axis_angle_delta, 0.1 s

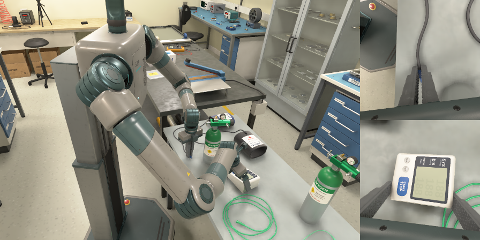R 591 0 32, 35 24 -91, 57 -82 0, 120. L 334 160 16, 1 0 -100, 75 66 1, 7. Base. Camera 358 -835 918, -7 82 -56, 99 11 4

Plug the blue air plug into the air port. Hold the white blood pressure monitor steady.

right position: 0.0 0.0 0.0; gripper: 11.0
left position: -0.5 0.9 1.2; rotation: -0.10 -0.64 -0.76 6.5; gripper: 0.0
base: 0.0 0.0 0.0
